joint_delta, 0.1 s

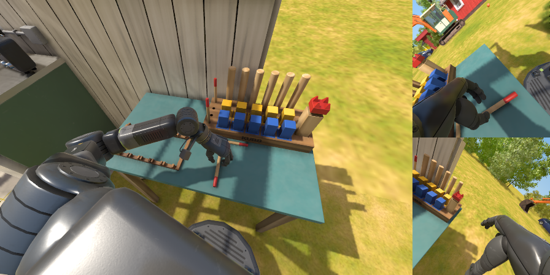R joints 67 87 -39 126 83 -67 26, 418 -332 333, 17 5 -98, 95 25 18, 96, tips 15 -12 123, 23 106 124, 6 106 125, -10 40 67, -21 39 60. L joints 26 53 -38 123 71 -65 -24, 350 159 57, 0 0 -100, -32 95 0, 25, tips 15 -26 125, 23 -67 125, 6 -66 126, -10 -40 66, -21 -39 59. Torso joints 261. Base. Head 31 50. Camera 89 38 601, 50 33 -80, 51 -86 -3

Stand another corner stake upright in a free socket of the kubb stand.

Rt500500500i499500500m499500500r500500500l500500500 L495499498498493506496501t500501500m500500500r500500500l501500500 B500500500
